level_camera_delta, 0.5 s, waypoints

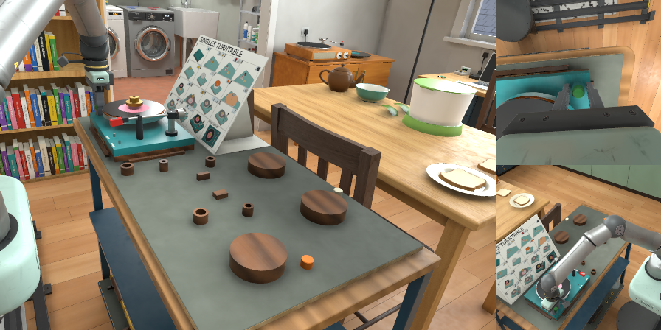R -426 381 1081, -2 100 -1, -53 0 85, 32. Base. Camera 1249, 4 44 90, 100 -8 0

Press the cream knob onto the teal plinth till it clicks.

R500474500500500500500 B500500500
